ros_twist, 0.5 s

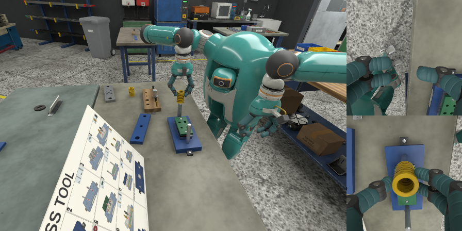R 365 -33 178, -1 -2 -100, -90 44 0, 26, tips 0 -22 145, 12 21 147, -12 21 146. L 348 330 176, 0 0 -100, 89 -45 0, 30, tips 0 24 130, 12 -23 131, -12 -23 131. Base. Camera 834 517 553, -51 -65 -57, -80 60 3

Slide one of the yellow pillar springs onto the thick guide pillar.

right_twist: {linear: {x: 0.001, y: 0.000, z: -0.012}, angular: {x: 0.00, y: 0.00, z: 0.00}}
right_gripper: {position: 0.011}
right_thumb: {thumb_x: 0.000, thumb_y: 0.000, thumb_z: 0.000}
right_index: {index_x: 0.000, index_y: 0.000, index_z: 0.000}
right_middle: {middle_x: 0.000, middle_y: 0.000, middle_z: 0.000}
left_twist: {linear: {x: 0.000, y: 0.000, z: 0.000}, angular: {x: 0.00, y: 0.00, z: 0.00}}
left_gripper: {position: 0.030}
left_thumb: {thumb_x: 0.000, thumb_y: 0.000, thumb_z: 0.000}
left_index: {index_x: 0.000, index_y: 0.000, index_z: 0.000}
left_middle: {middle_x: 0.000, middle_y: 0.000, middle_z: 0.000}
cmd_vel: {linear: {x: 0.000, y: 0.000}, angular: {z: 0.000}}
